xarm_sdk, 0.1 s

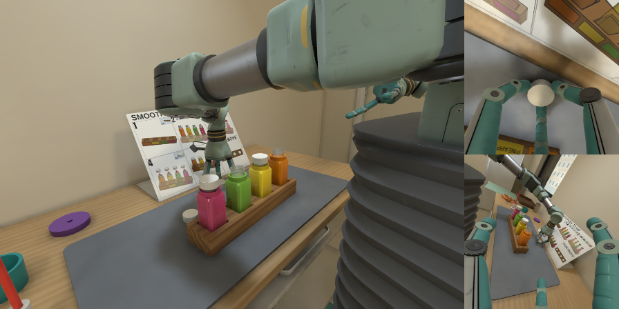R 424 -223 289, 15 99 -8, 99 -15 2, 142, tips 0 -82 147, 71 41 147, -71 41 147. L 608 197 24, 0 0 -100, 96 -28 0, 37, tips 0 25 148, 24 -14 148, -23 -13 147. Base. Camera -33 446 346, 86 -40 -31, -44 -90 -5
right.set_servo_cartesian([424.1, -222.6, 288.5, 169.4, -85.3, 91.9])
right.set_gripper_position(850)
right.move_thumb(0.0, -81.8, 146.7)
right.move_index(70.7, 40.8, 146.7)
right.move_middle(-70.7, 40.8, 146.7)
left.set_servo_cartesian([607.6, 196.7, 24.3, 179.8, 0.0, 73.9])
left.set_gripper_position(219)
left.move_thumb(0.0, 25.4, 147.5)
left.move_index(23.6, -13.8, 147.6)
left.move_middle(-22.5, -13.3, 147.5)
base.move(0.0, 0.0, 0.0)

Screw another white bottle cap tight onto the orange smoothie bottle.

right.set_servo_cartesian([424.4, -222.4, 288.3, 169.3, -85.2, 91.9])
left.set_servo_cartesian([607.5, 196.8, 22.8, 179.8, 0.0, 73.9])
left.set_gripper_position(116)
left.move_thumb(0.0, 5.4, 136.5)
left.move_index(-2.4, 1.2, 131.6)
left.move_middle(3.5, 1.6, 130.5)
base.move(0.0, 0.1, 0.0)
